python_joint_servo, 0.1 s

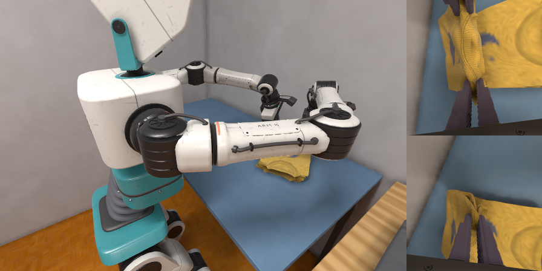R joints 90 29 -89 64 -95 66 100, 688 -178 140, 38 18 -91, -82 -38 -42, 10. L joints 95 -5 -99 57 -105 74 -2, 632 -53 139, 44 2 -90, -83 -38 -41, 9. Torso joints 330. Base. Camera -34 -520 555, 44 75 -50, 85 -52 -4
right.servo_j([1.564, 0.513, -1.555, 1.109, -1.653, 1.150, 1.750])
right.gripper.move(0.010)
left.servo_j([1.652, -0.090, -1.727, 0.990, -1.837, 1.289, -0.029])
left.gripper.move(0.009)
torso.move(0.330)
base.move(0.000, 0.000, 0.000)

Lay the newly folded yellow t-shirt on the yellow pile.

right.servo_j([1.566, 0.488, -1.567, 1.072, -1.633, 1.215, 1.732])
right.gripper.move(0.003)
left.servo_j([1.629, -0.082, -1.700, 0.980, -1.791, 1.296, -0.053])
left.gripper.move(0.003)
